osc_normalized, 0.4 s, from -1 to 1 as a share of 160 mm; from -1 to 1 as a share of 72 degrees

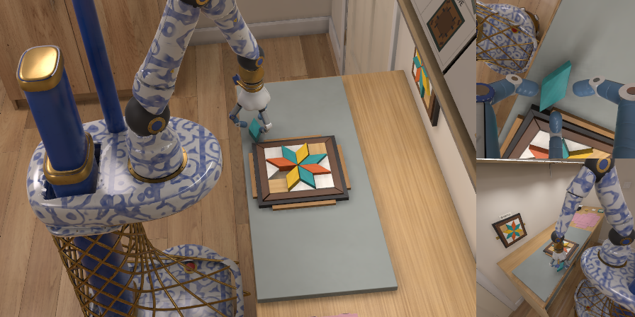R 334 181 848, 0 0 -100, 100 -2 0, 47, tips 0 -32 132, 27 16 133, -27 16 133. Base. Camera 283 -1316 2230, 0 70 -71, 100 -6 -7

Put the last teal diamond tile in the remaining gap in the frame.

[-0.001, 0.003, -0.057, -0.001, 0.000, 0.007, 0.33, 0.000, 0.000, 0.000, 0.000, 0.000, 0.000, 0.000, 0.000, 0.000, 0.000, 0.000, 0.000]
